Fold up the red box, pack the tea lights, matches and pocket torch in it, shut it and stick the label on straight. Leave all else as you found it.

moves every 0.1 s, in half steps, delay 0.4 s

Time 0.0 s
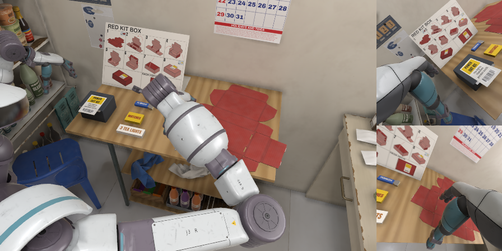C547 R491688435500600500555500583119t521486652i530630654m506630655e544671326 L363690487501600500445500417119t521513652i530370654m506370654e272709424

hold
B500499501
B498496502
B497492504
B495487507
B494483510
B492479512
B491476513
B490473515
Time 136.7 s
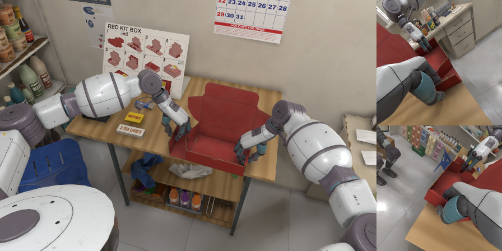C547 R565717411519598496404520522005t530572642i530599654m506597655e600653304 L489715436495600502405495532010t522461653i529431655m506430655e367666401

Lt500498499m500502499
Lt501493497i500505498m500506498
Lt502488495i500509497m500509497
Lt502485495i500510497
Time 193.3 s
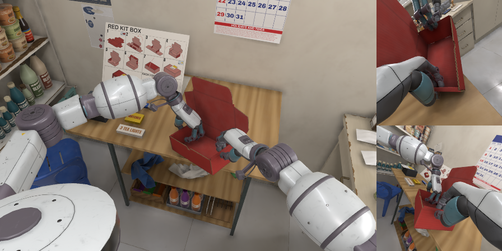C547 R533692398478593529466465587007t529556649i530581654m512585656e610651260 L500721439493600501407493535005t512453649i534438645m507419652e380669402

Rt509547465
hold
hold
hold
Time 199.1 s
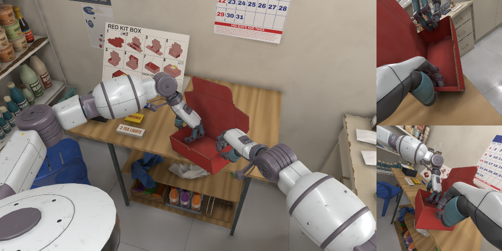C547 R533692397478593529466465587007t522556649i529580654m502586656e610651260 L501720438493600501407493535005t512453649i534437645m507419652e381668402

hold
Rt518546465m506464481
hold
hold
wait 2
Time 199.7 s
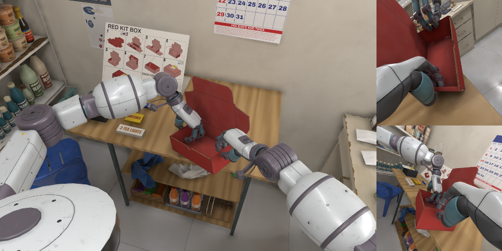C547 R533692397477593528465465587007t523556649i530581654m502586656e610651260 L501720438493600501406493535005t512453649i534437645m507419652e381668402

hold
hold
hold
hold
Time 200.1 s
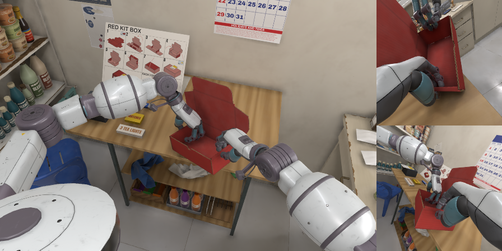C547 R533692397478593529466465587007t525556649i530581654m506586656e610651260 L501720438493600501407493535005t512453649i534437645m507419652e381668402

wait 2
R500506513501504503500 L507508488
R504510518502500505500 L503508490
R507514522503496506500 L499508493506496510500
R508518527505496507500 L496508495
R508520532506494506500 L492508498
R511522535505494507500i499499500 L490508497505498507500
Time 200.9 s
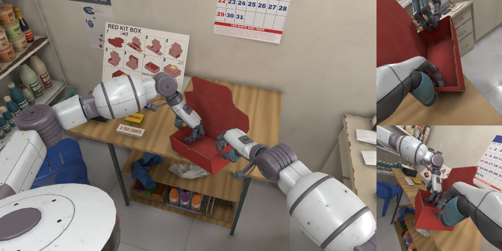C547 R534692398476593529464464586007t525557649i530581654m506586656e610651260 L500720438493600501407493535005t512453649i535437646m507418652e380668402

R513524539505492507500t513546466 L489508499503496506500
R515526540504492509500 L491508500
R514526541506490510500t513545466i500499500 L491510500
R513528543506490510500 L490510502502500505500
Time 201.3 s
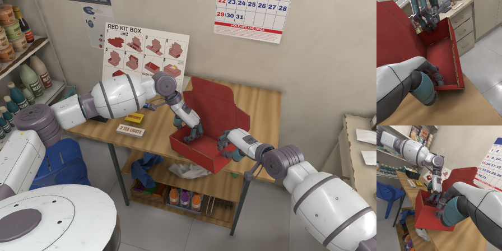C547 R535695401470591529457460581006t526557649i530582654m506586656e610653262 L498720440491600502406491533004t513452649i535436646m506419652e379668402

R513530548504490509500i500498500 L487508502501500503500
R511528549503490511500 L487508502501500503500e489494499
R508526549505490512500t513545467 L487510502499500502500e489494499
R507526547503492511500 L487510502499500502500
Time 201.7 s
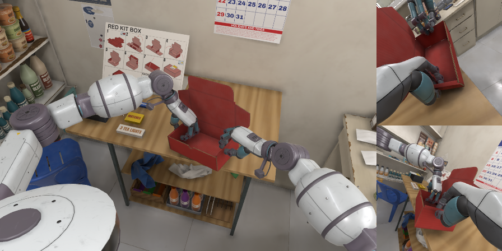C547 R538698407463588529450455574006t526557649i530582654m506586656e609660268 L495720442490599503405489530004t514451649i536434646m506420652e377667402

R505526546502492510500t512545467 L487510502
R503524547502494510500i500497500 L488510501
R502522544502496508500t512544467e484540543 L490512502500502500500
R499518540501496507500e482544538 L491512500m500506497
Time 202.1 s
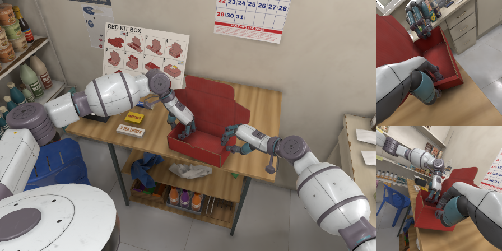C547 R541702415453584526443448564006t526558649i530582655m506586656e607667278 L491720444489599503405488528003t516451649i536432647m506423652e374666402

R499516536501498507500i500497499e482542534 L493512501499502502500m500508496
R497514532499500506500t512544468e485532528 L494512499m500510495
R497510523499504506500 Lm501511495
R495506513498506504500i500497499 Lm501510495
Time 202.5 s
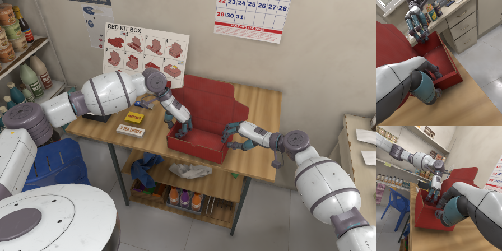C547 R542705421447582523439445557006t526558648i530582655m506587656e604676287 L489720446489599503404488527003t517451649i537430648m506425651e372666402

hold
hold
Ri500496498 L504512493
hold
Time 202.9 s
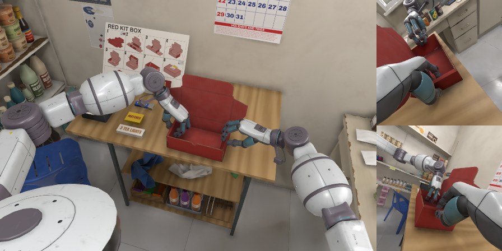C547 R542707425444580521438442553006t526558648i530582655m506587656e601680292 L487720447488599503404488526003t518451650i537430648m507427650e371666402

Rt511543468
Ri500496499
hold
hold
Rt511543469
Ri500495499
hold
hold
Ri499495499
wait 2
Ri500495499
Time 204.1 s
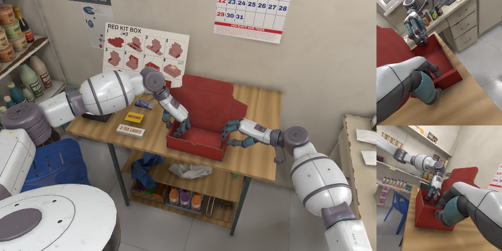C547 R542707425444580521438443553006t526558648i530581654m506587656e601680292 L487720447488599503404488526003t518451650i537430648m507427650e371666402

hold
hold
hold
Rm502463481
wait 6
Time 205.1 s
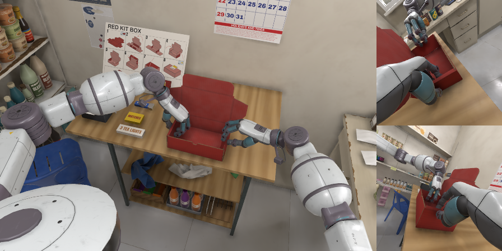C547 R542707425444580520437442552005t521558649i530580654m499587656e601680292 L487720447488599503404488526003t518451650i537430648m507427650e371666402

Rt517544469i500497500m509463481
Ri500498500
Rm508463481
R497504510
Rt516544468
Ri499497499
Rm501463481
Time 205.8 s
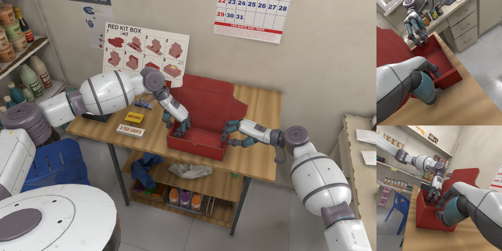C547 R542707425443580520437442552005t523558649i530580655m502587656e601680293 L487720447488599503404488526003t518452650i537430648m507427650e371666402

hold
Ri499497499
Ri500496498
Rt513544467
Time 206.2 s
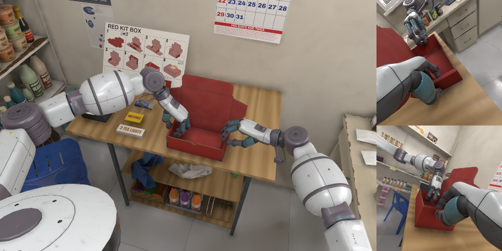C547 R542707425444580521438442553006t526558649i530581655m506587656e601680292 L487720447488599503404488526003t518452650i537430648m507427650e371666402

hold
hold
L504512493
hold
hold
Ri500495499
Rt513544466
hold
hold
hold
hold
hold
Ri500494499
hold
L504512493
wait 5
Ri499494498
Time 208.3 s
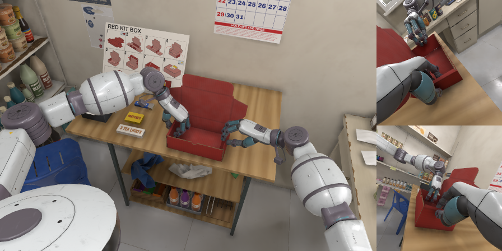C547 R542707425444580521438442553005t526559648i530581655m505587656e601680292 L487720447488599503404488526003t518452650i537430648m507427650e371666402

hold
hold
hold
hold
Ri500493498
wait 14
Ri500492499
hold
hold
hold
Ri500493498 L504512493498502499500
hold
Rt512544466i500493497
hold
hold
hold
hold
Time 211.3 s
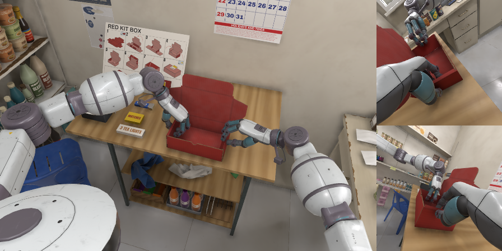C547 R542707425444580521438442553005t526559648i530581654m505587656e601680292 L487720447489599503404489526003t518451650i537430648m507427650e371666402

hold
hold
hold
hold
Ri499492498
hold
hold
Rt513544466
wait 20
Ri500491498
hold
hold
Rm502463481
hold
hold
hold
R495506504
R496512503t510544466e500512491
R499514502e498520490
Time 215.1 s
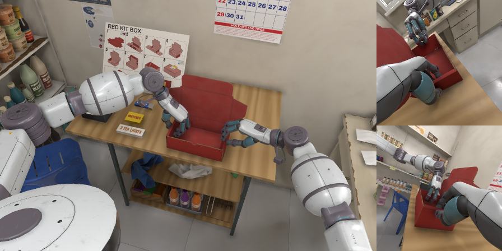C547 R542707425444580521438443553005t528559648i531581655m509587656e601680292 L487720447489599503404488526003t518451650i537430648m507427650e371666402

R499514502e498520492
R498514504
Ri498490497
Rt509543467
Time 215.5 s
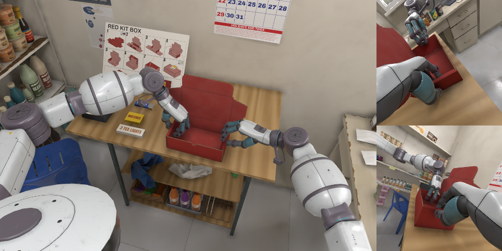C547 R542708425444580521438442553005t528559648i531582655m510588656e601682291 L487720447489599503404488526003t518451650i537430648m507427650e371666401

hold
Ri499489497
hold
Ri499488496m498462481
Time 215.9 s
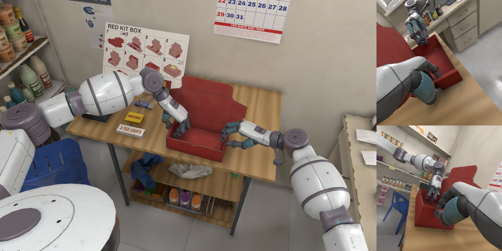C547 R542709424444580522438442553005t528560648i530582655m510588656e601684291 L487720446489599503404488526003t518451650i537430648m507427650e371666401

Rt510527483i500508500m497480492
Rt511488502i500515501m504513500
Rt513482503i500517502m507513501
Rt510479504i500517501m508514500
Rt502482503i500512499m505514499
Rt498499500i500506499m500505500
Rt498506498i500501499m497499500
